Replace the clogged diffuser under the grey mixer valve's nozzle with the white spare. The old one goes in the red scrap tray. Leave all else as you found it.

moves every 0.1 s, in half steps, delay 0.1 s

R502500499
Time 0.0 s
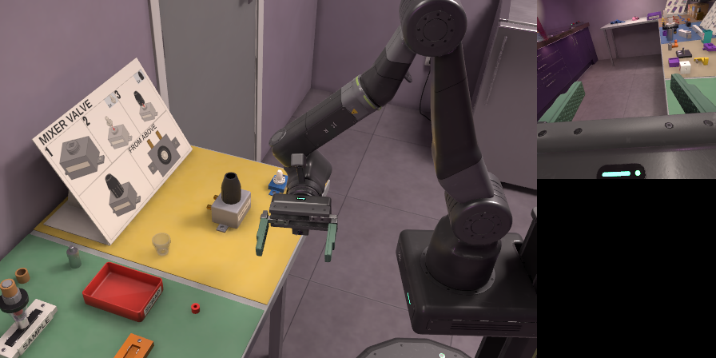C538 R510680424482507402402508518110e566593477

R500500504504498498500
R496502515509498496500
R491508531520496490500
R485514547532494484500
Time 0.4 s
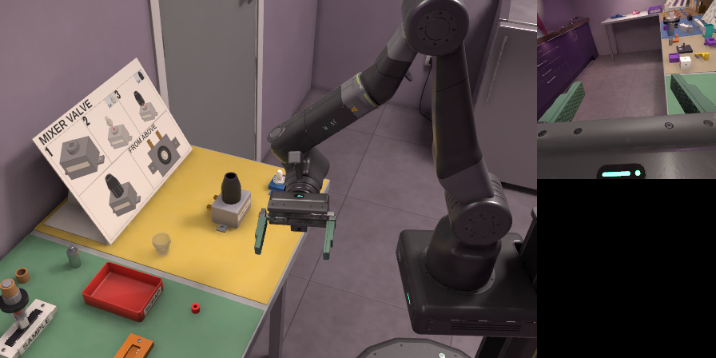C538 R509681428485515402402511517110e568592477

R480518559540494483500
R477518567545498483500
R474518570548502484500
R475518572549504483500
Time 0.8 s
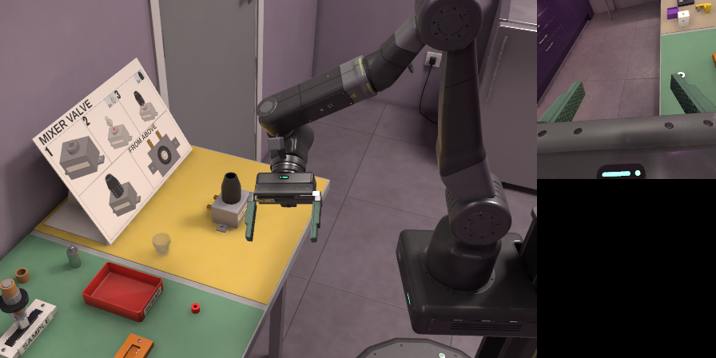C538 R504685442491547412404518520110e573590477

R475520572548508485500
R473518573550512489500
R472516576549514492500
R472516576548518494500
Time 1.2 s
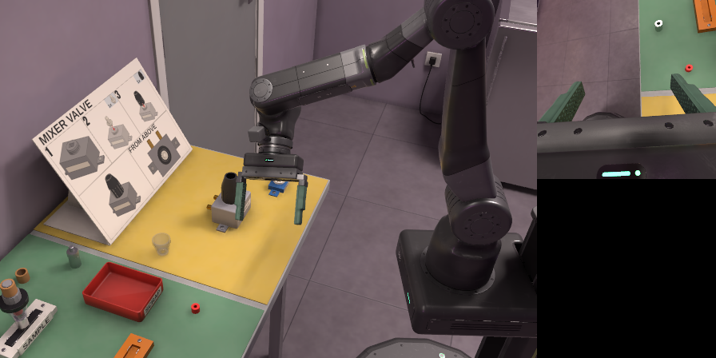C538 R498689458491575435408518534110e576589476

R470516577547520497500
R470512577547522500500
R468512580546526502500
R467514587545532501494
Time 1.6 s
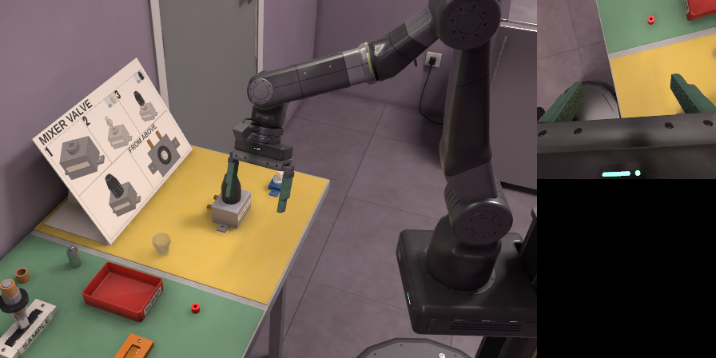C538 R491692475484593466415505553110e577588474

R464518595538544497500
R461520603531554496486
R460522606522562491500
R462524605513570485478
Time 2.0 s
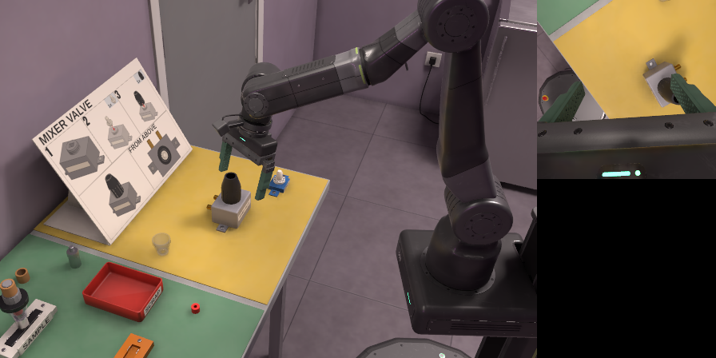C538 R483696497482598495441493581096e570591476

R468526598504574480500
R472526589498572479497
R480520568497560479500
R487514542497540486500
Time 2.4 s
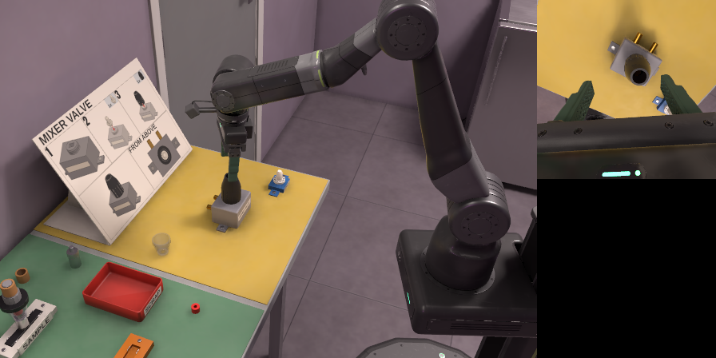C538 R476701516497600500488499599085e554599483

R496506520499522494500
R501500506501508497500
hold
hold
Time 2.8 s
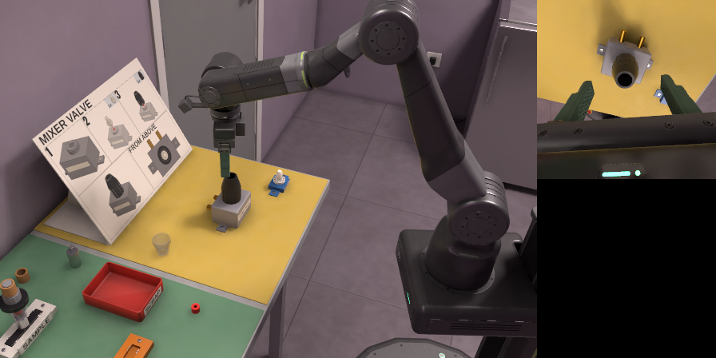C538 R476702519500600500498500600085e551601485

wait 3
R504498498
hold
hold
R504500498500500500497
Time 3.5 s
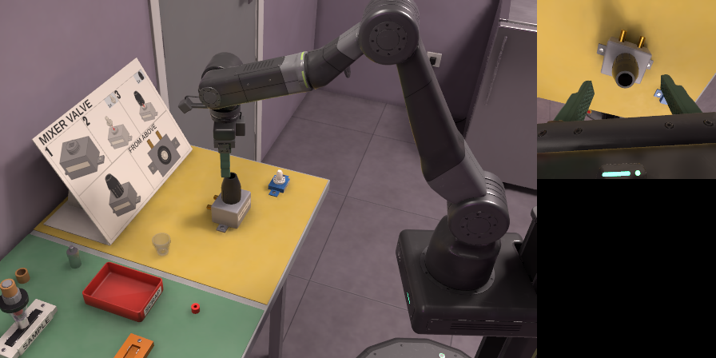C538 R476702519500600500498500600085e551601485

R505508497
R509520496
R513540496500500500489
R516556497498500501486
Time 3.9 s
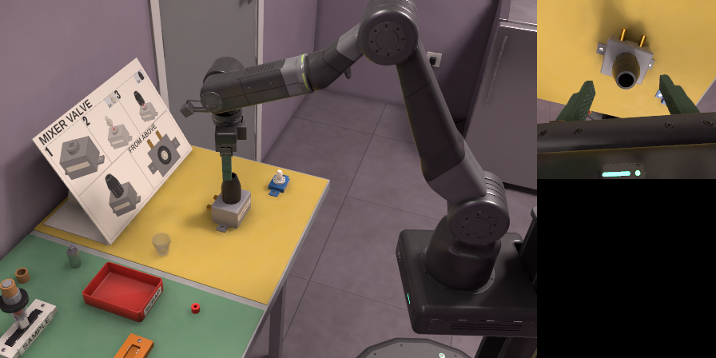C538 R477707518500600500498500600074e550602485

R512568497
R506568499501500502496
R502558499
R502544499
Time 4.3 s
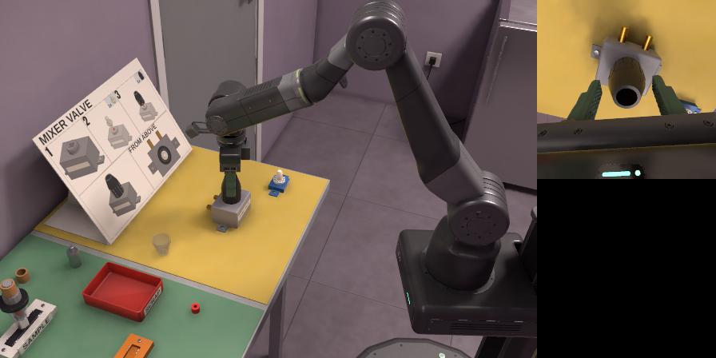C538 R479721518500600500498500600064e545605487

R502532499500500500500
R502524499
R502512499
R502502499500500500497
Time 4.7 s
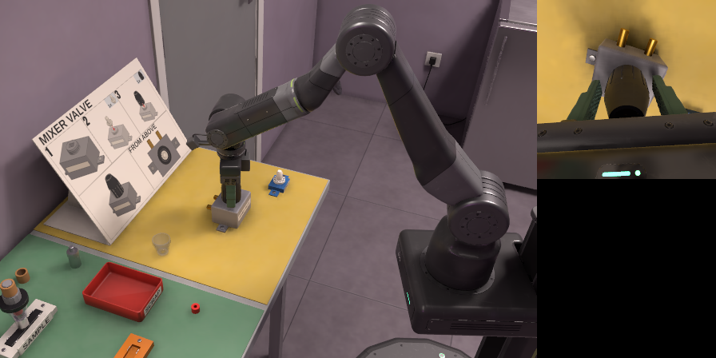C538 R479727518500600500498500600064e542608487

hold
hold
hold
R502498499500500500460
R502498499500500500460
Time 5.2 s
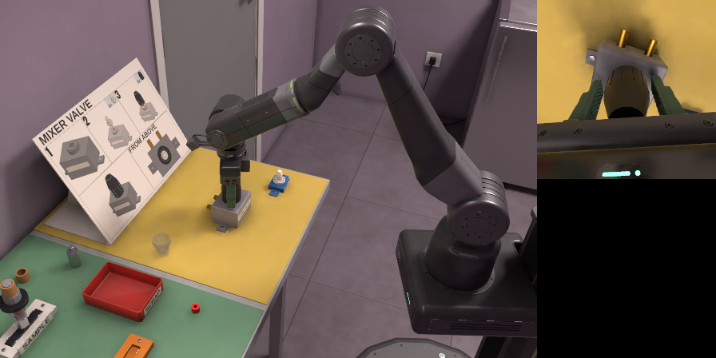C538 R479727518500600500498500600047e542608487

R502498499500500500490
R502498499500500500490
R502498499500500500490
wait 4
R502498499500454500500
R502498499500410500500
R501498497501392502500
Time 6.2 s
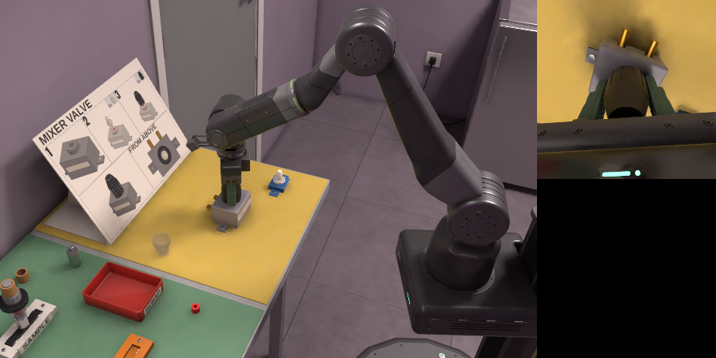C538 R479727518500600500475500597046e542608487

R501498497501392502500
R503498496500392500500
R503498496500392500500
R503498496500392500500
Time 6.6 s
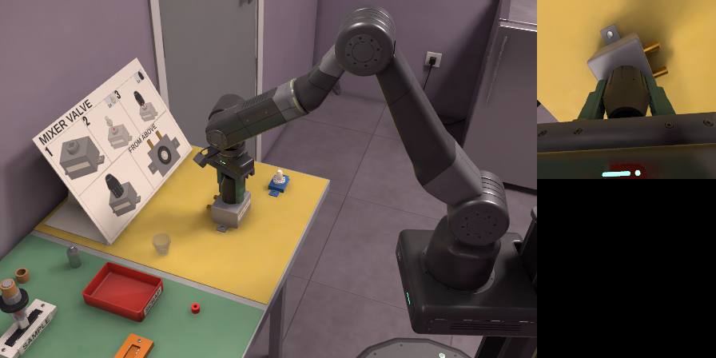C538 R478727518500600500413500549046e542608487

R503498496500392500500
R503498496498394501500
R503498496498394501500
R503498496500392500500
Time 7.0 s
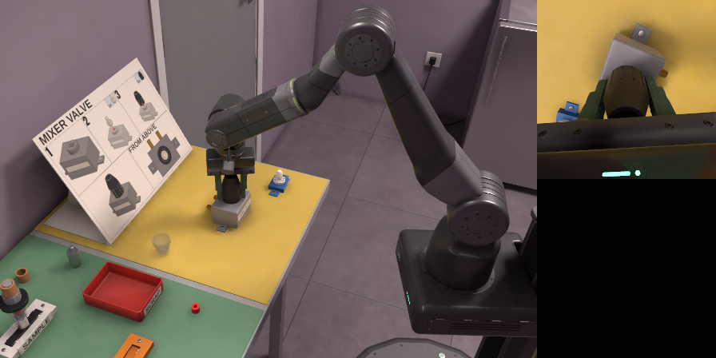C538 R478727518500600500404500471046e542608487

R505498496500392500500
R505498496498392501500
R505498496498392501500
R505498497498392501500
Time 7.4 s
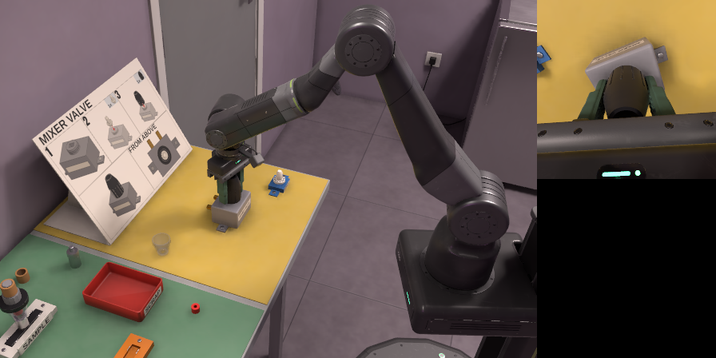C538 R478726518500600500456500410046e542608487

R505498497498394501500
R505498497500394500500
R505498497500392500500
R505498497500392500500
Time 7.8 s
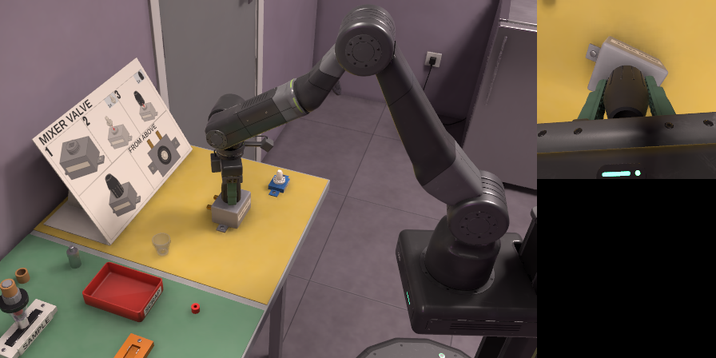C538 R478726518500600500534500406046e542608487

R505498497500392500500
R504498498500394500500
R504498498500394500500
R504498498500392500500
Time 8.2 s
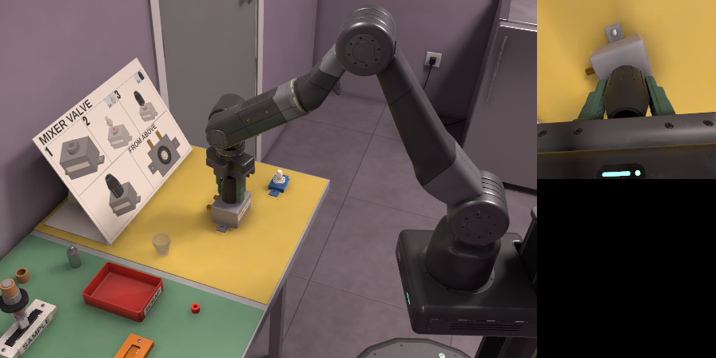C538 R478726518500600500592500460046e542608487

R504498500500392500500
R504498500500392500500
R504498498500392500500
R504498498500394500500
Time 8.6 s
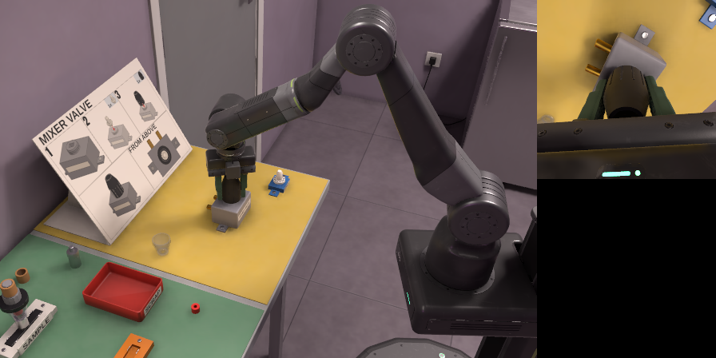C538 R478726518500600500592500539046e542607487

R504498498500398500511
R502498499500424500500
R502498499500458500500
R502498499500498500500
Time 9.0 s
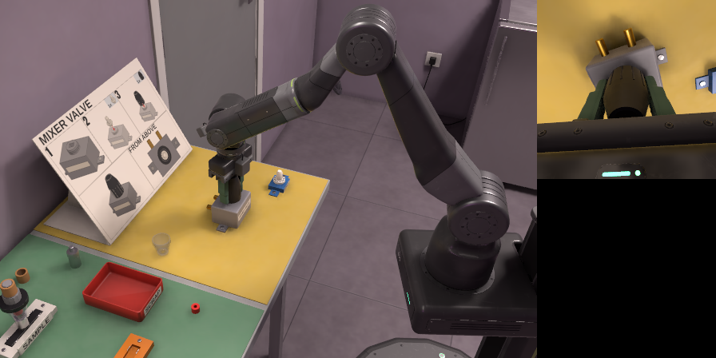C538 R478726518500600500550500586050e542608487

R502498499500534500500
R502498499500568500500
R502498499500594500500
R502498499500604500500
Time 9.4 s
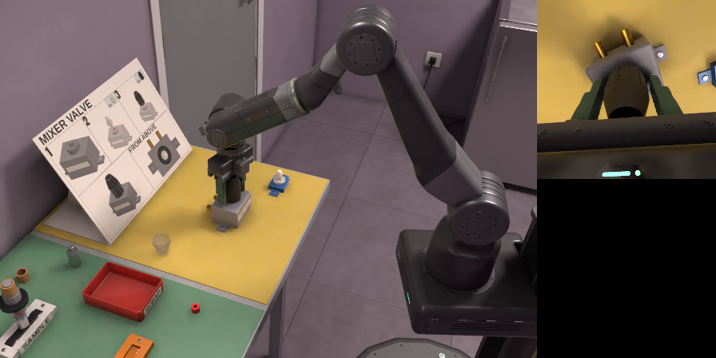C538 R478726518500600500576500565057e542607487

R502498499500604500500
R502500499500604500500
R502500499500606500500
R502498499500606500500
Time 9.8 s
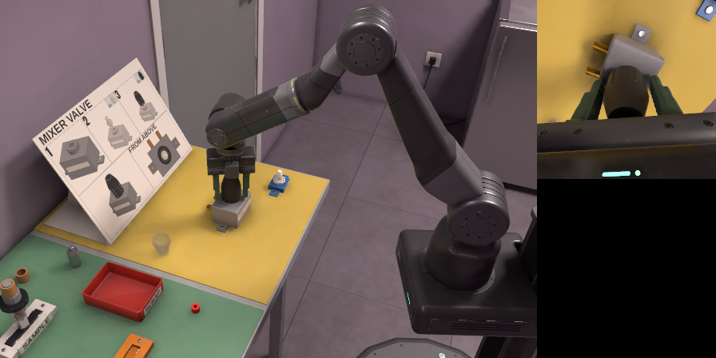C538 R478726518500600500600500492057e542608487

R502498499500604500500
R502498499500604500500
R502498499500606500500
R502498499500606500500
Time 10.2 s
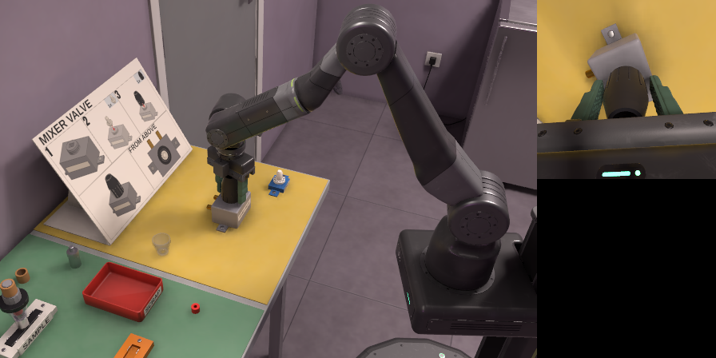C538 R478726518500600500564500423057e543607487

R504498498500604500500
R504500498500604500500
R502498499500606500500
R500498500500606500500
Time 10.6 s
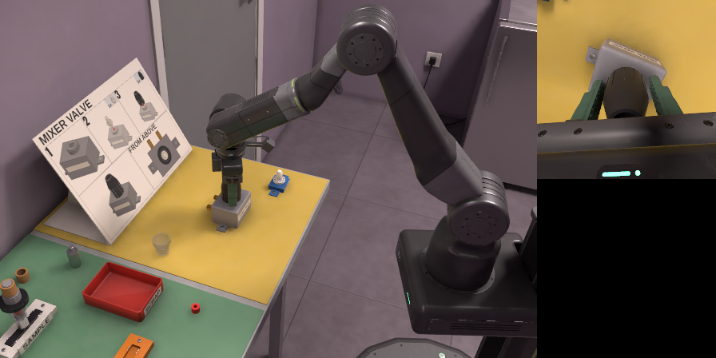C538 R479726518500600500490500401057e543607487

R502498499498604501500
R502500499498604501500
R502498499500606500500
R502498499500606500500
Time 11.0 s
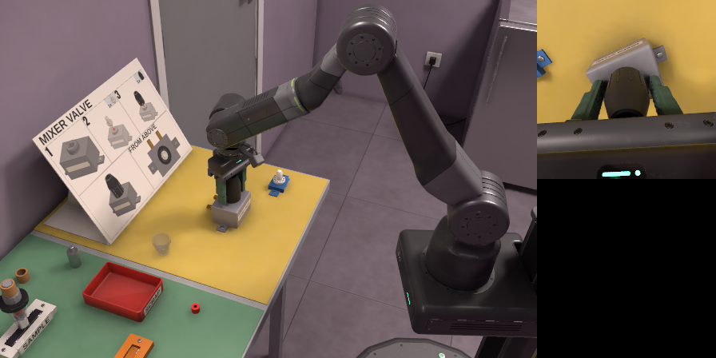C538 R479726518500600500422500438057e542607487

R502498499500604500500
R502498499500604500500
R502498499500600500460
R502500499500574500460
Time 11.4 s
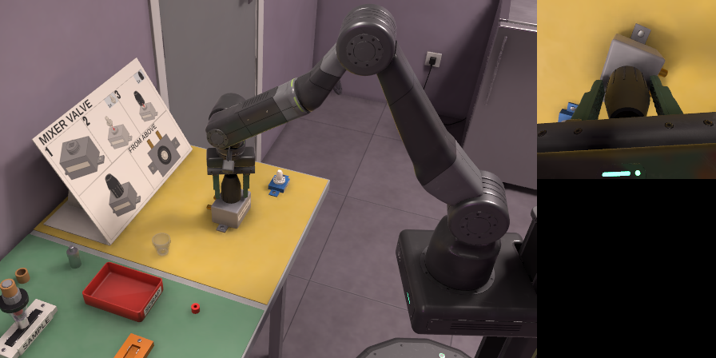C538 R478726518500600500401500511057e542607487

R502500499500546500460
R502498499500522500460
R504498498500506500490
R504498498500500500490
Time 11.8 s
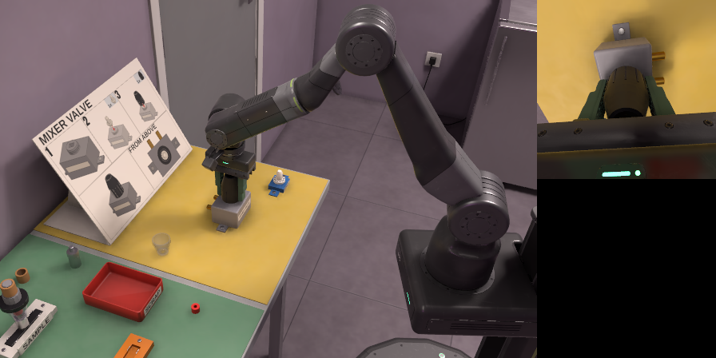C538 R478726518500600500409500541046e542608487

R504498498500498500490
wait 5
R504498498500454500500
R504498498500408500500
R504498498500390500500
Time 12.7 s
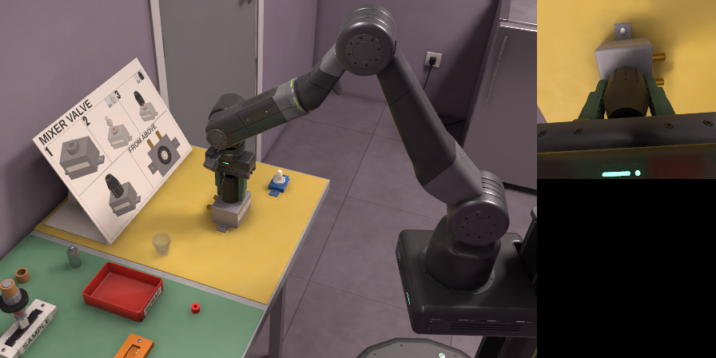C538 R478726518500600500402500519046e542608487

R504498498500390500500
R504498498500390500500
R504498498500388500500
R504498498500388500500
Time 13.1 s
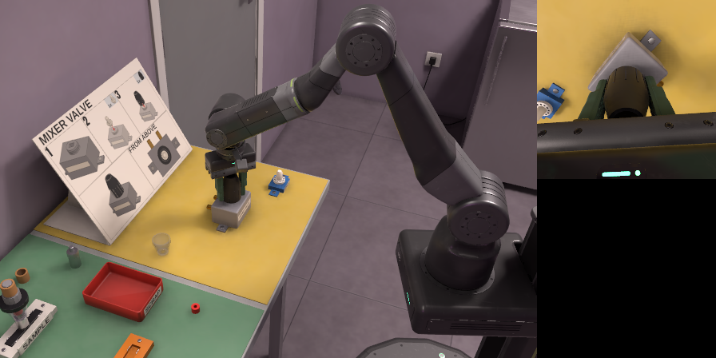C538 R478726518500600500419500441046e542607487

R504498498500388500500
R504498498500388500500
R504498498500388500500
R504498498500390500500
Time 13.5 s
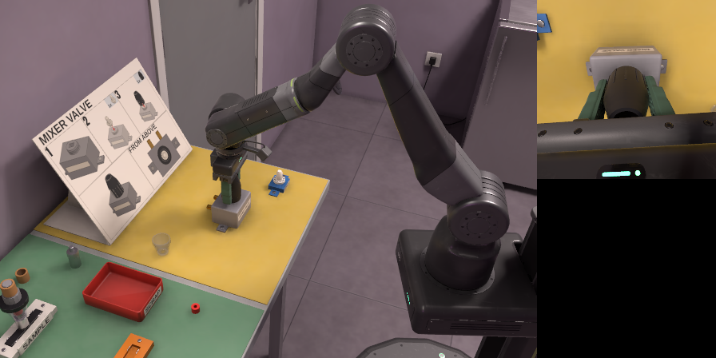C538 R478726518500600500489500401046e542607487

R504498498500390500500
R504498498500388500500
R504498498500388500500
R504498498500388500500
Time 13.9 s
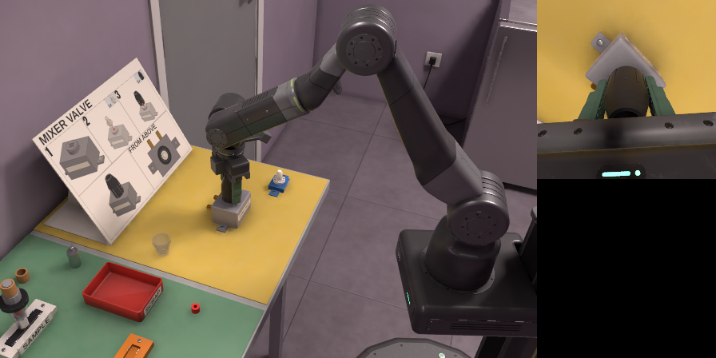C538 R478726518500600500565500424046e542607487

R504498498500388500500
R504498498500388500500
R504498498500388500500
R504498498500390500500
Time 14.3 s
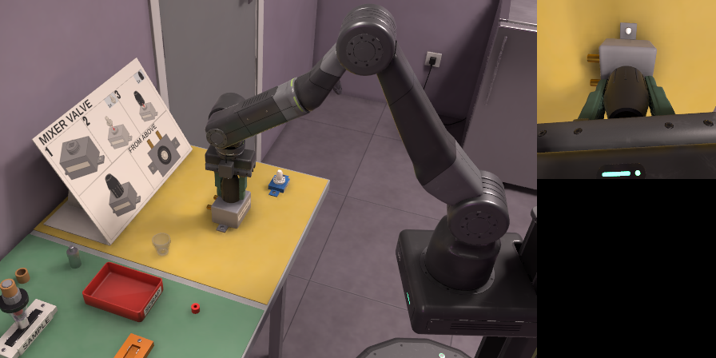C538 R478726518500600500600500497046e543607487

R504498498500390500500
R504498498500388500500
R504498498500392500512
R504498498500420500500
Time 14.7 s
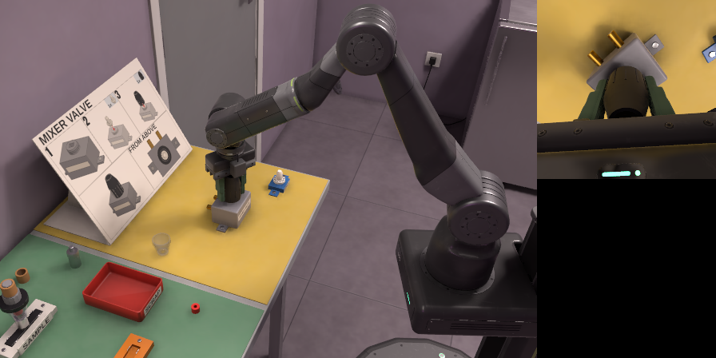C538 R478726518500600500570500571046e543607487

R504498498500456500500
R504498498500496500500
R502498499500532500500
R502498499500568500500
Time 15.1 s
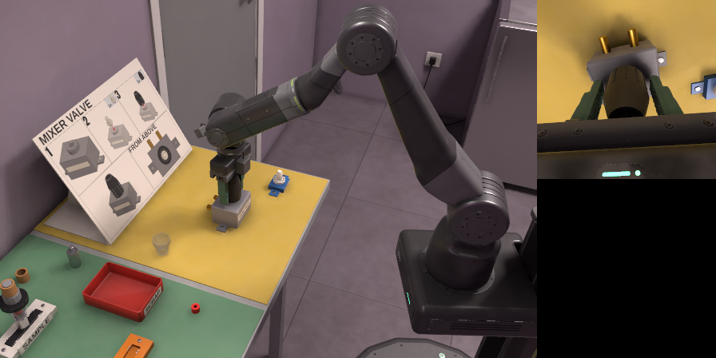C538 R479725518500600500554500584058e543607487

R502498499500594500500
R502498499500604500500
R502498499500604500500
R502498499500604500500
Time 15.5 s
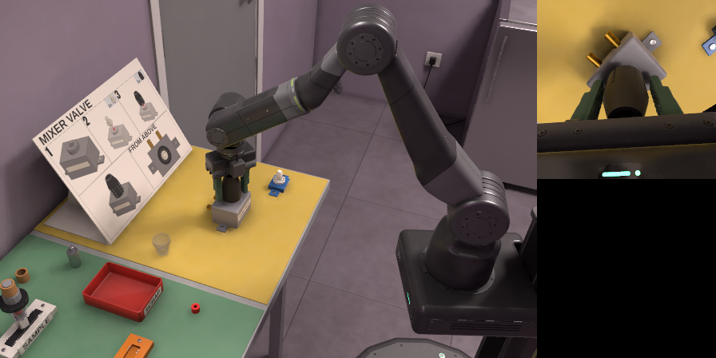C538 R479725518500600500595500530058e543607487

R502498499500604500500
R502498499500606500500
R502498499500606500500
R502500499500604500500
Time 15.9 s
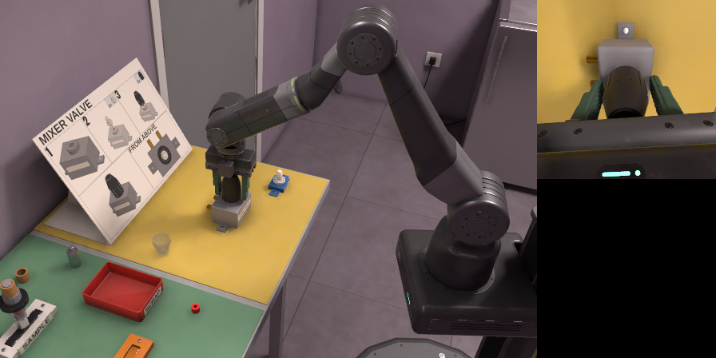C538 R479725518500600500588500453058e543607487

R502500499500604500500
R502498499500606500500
R502498499500606500500
R502498499500604500500
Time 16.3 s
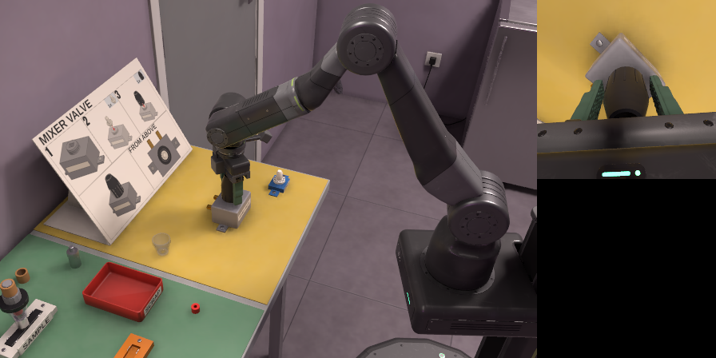C538 R479725518500600500529500404058e543607487

R502498499500604500500
R501498497500604500500
R501498497500606500500
R502500499500606500500
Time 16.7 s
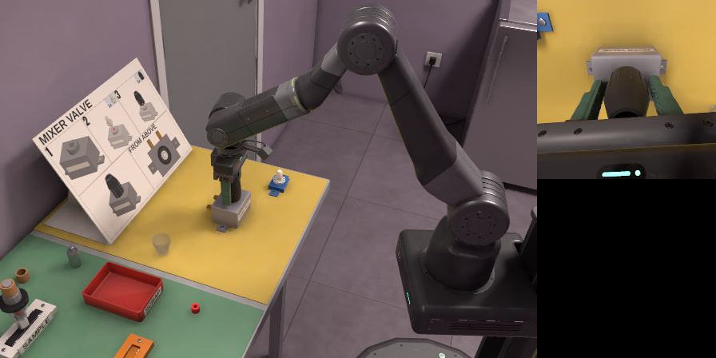C538 R478725518500600500452500412058e543607487

R502500499498604501500
R502498499498604501500
R502498499500606500500
R502498499500606500500
